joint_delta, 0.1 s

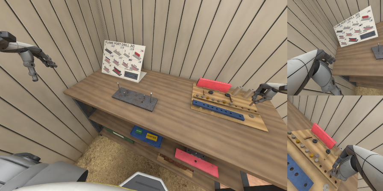R joints 45 89 -47 106 72 -53 35, 643 -510 114, 0 -1 -100, 100 2 0, 0, tips 17 41 134, 17 62 135, 7 48 68, -11 46 61. L joints -10 81 49 129 79 -102 45, 414 560 283, 0 0 -100, -94 -35 0, 104, tips 9 10 133, 25 -112 135, 6 -113 135, -11 -113 131. Torso joints 658. Base. Camera 133 19 511, 70 17 -69, 24 -97 0

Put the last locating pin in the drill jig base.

R513484510567464458564501t501514495i502487495m500499500r500500500 L498496498503496502500500 T505 B500500500
